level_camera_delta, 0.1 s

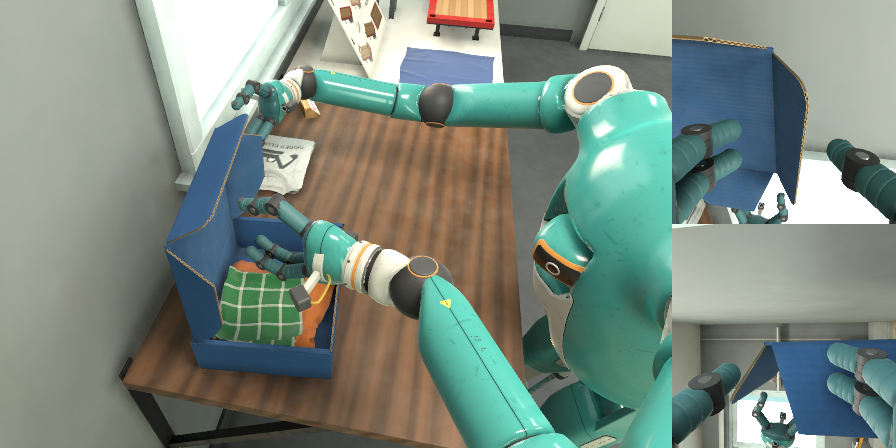R -173 534 773, -47 -14 -87, -7 99 -12, 60, tips 0 -39 145, 12 38 147, -12 38 147. L -101 478 453, -87 11 49, -10 -99 5, 59, tips 0 39 145, 12 -38 147, -12 -37 146. Base. Camera 825, 1 72 70, 100 -1 0

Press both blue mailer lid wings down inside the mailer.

R500500500500500500499t500500500i500500500m500500500 L497507480503512503501t500500500i500500500m500500500 B500500500
